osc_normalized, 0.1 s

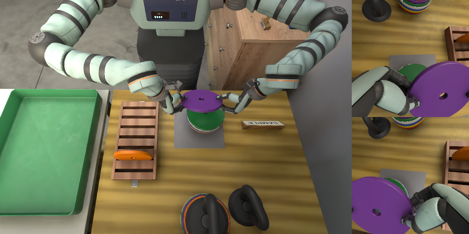R 461 48 175, -53 68 -50, 56 -17 -81, 3, tips 11 33 103, 19 48 105, 5 49 105. L 460 163 176, -49 -72 -49, -55 -17 81, 3, tips 12 -32 104, 20 -48 105, 5 -48 106. Base. Camera 773 9 715, -42 2 -91, 0 100 2

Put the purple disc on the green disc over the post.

[0.000, 0.044, -0.051, -0.013, 0.110, -0.002, 1.00, 0.004, -0.004, 0.007, -0.003, -0.005, -0.006, 0.000, -0.002, -0.009, 0.001, 0.037, -0.045, 0.015, 0.108, 0.004, 1.00, 0.000, 0.000, 0.000, 0.000, 0.000, 0.000, 0.000, 0.000, 0.000, 0.000, 0.000, 0.000]
